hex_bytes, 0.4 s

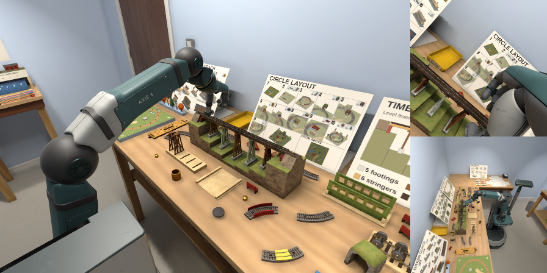R 25 323 711, 2 100 10, 73 -8 68, 28, tips 16 17 107, 16 76 108, 6 44 74. Base. Camera 562, -3 51 86, 100 7 0

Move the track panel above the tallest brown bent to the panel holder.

756A45ACC8DC80187DB6C800800800800800800800800800800800800
